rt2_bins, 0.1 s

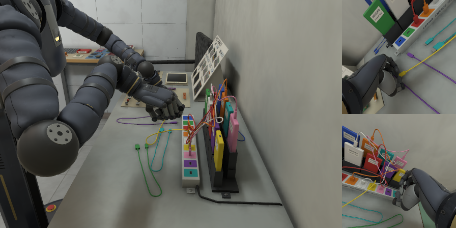R 430 -225 912, 29 0 -96, 87 -42 27, 11, tips 18 29 106, 18 66 108, 6 44 74, -10 41 66, -22 39 60. L 509 146 747, -1 0 -100, -88 47 0, 7, tips 17 -31 107, 18 -63 108, 6 -43 74, -10 -40 67, -21 -39 60. Base. Camera 279 -889 1265, 21 88 -44, 97 -23 1

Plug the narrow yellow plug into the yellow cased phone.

0 128 128 128 128 128 128 225 128 128 128 128 128 128 128 128 128 128 128 128 128 128 128 128 128 125 128 128 128 237 128 128 128 128 128 128 128 128 128 128 128 128 128 128 128 128 128 128
